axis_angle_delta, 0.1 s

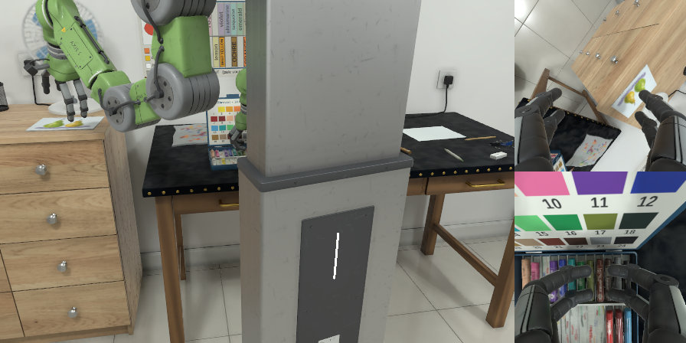R 584 -113 25, 29 -6 -95, -20 -98 0, 19, tips 18 -18 130, 18 18 131, -18 18 131, -18 -18 130. L 541 430 243, 43 11 -90, 79 43 44, 112, tips 18 64 147, 18 -64 147, -18 -64 147, -18 64 147. Base. Camera -681 342 506, 86 -33 -39, -36 -93 0

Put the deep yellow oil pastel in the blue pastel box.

right position: -0.2 -1.2 3.6; rotation: 0.23 -0.97 -0.12 0.1; gripper: 2.2; thumb: 0.0 0.0 0.0; index: 0.0 0.2 -0.1; middle: 0.0 0.1 0.0; ring: 0.0 -0.1 0.0
left position: 0.0 0.0 0.0; rotation: 0.96 0.28 -0.03 0.1; gripper: 11.2; thumb: 0.0 0.0 0.0; index: 0.0 0.0 0.1; middle: 0.0 0.0 0.0; ring: 0.0 0.0 0.0
base: 0.0 0.0 0.0
